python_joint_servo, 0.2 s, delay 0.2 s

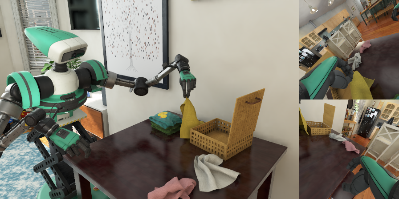R joints 29 43 -3 128 58 -79 26, 508 -178 861, 2 36 -93, 96 24 11, 43, tips 15 18 125, 24 76 125, 6 76 126, -10 41 66, -22 39 60. L joints 68 50 -7 75 82 -88 -38, 627 389 978, 20 -17 -97, -72 65 -26, 0, tips 16 -45 121, 23 -54 124, 6 -56 124, -10 -43 56, -22 -41 51. Torso joints 140. Camera 1264 -603 1352, -63 71 -32, 75 66 -3
right.servo_j([0.502, 0.743, -0.055, 2.226, 1.011, -1.377, 0.450])
right.gripper.move(0.043)
right.move_thumb(0.015, 0.018, 0.125)
right.move_index(0.024, 0.076, 0.125)
right.move_middle(0.006, 0.076, 0.126)
right.move_ring(-0.010, 0.041, 0.066)
right.move_little(-0.022, 0.039, 0.060)
left.servo_j([1.189, 0.867, -0.127, 1.318, 1.430, -1.541, -0.661])
left.gripper.move(0.000)
left.move_thumb(0.016, -0.045, 0.121)
left.move_index(0.023, -0.054, 0.124)
left.move_middle(0.006, -0.056, 0.124)
left.move_ring(-0.010, -0.043, 0.056)
left.move_little(-0.022, -0.041, 0.051)
torso.move(0.140)

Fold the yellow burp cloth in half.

right.servo_j([0.512, 0.695, -0.020, 2.193, 1.080, -1.376, 0.510])
right.gripper.move(0.044)
right.move_thumb(0.015, 0.017, 0.125)
right.move_ring(-0.010, 0.040, 0.066)
right.move_little(-0.021, 0.039, 0.060)
left.servo_j([1.127, 0.894, -0.115, 1.647, 1.355, -1.423, -0.281])
left.move_thumb(0.016, -0.052, 0.119)
left.move_index(0.022, -0.051, 0.122)
left.move_middle(0.006, -0.051, 0.122)
left.move_little(-0.021, -0.041, 0.052)
